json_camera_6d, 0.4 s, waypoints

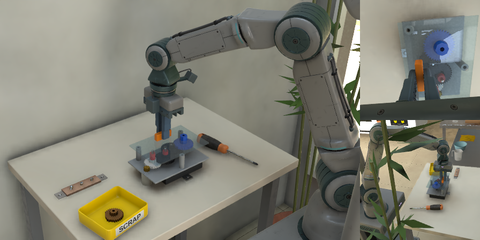R -46 34 1286, -2 87 48, 64 39 -67, 11. Camera 1617, 2 -87 -49
{"arm": {"position": [-0.046, 0.034, 1.286], "rotation": [0.770, -0.293, 0.567, 0.638, 0.387, -0.666], "gripper": 0.011}}

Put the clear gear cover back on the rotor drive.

{"arm": {"position": [-0.046, 0.040, 1.288], "rotation": [0.769, -0.292, 0.568, 0.638, 0.387, -0.665], "gripper": 0.000}}
